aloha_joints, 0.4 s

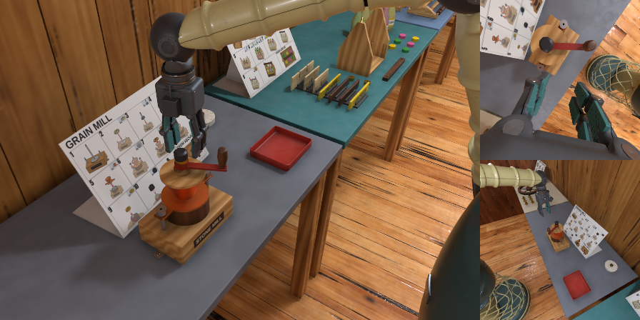R joints 159 -10 9 87 7 -70 101, 744 -37 354, -1 1 -100, -100 1 1, 48. Torso joints 557. Base. Camera 398 615 903, 25 -73 -63, -95 -33 0
[2.767, -0.179, 0.162, 1.524, 0.118, -1.228, 1.757, 0.43, 0.557, 0.000, 0.000, 0.000]

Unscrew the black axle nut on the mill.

[2.679, -0.219, -0.004, 1.485, 0.217, -1.196, 2.259, 0.43, 0.557, 0.000, 0.000, 0.000]
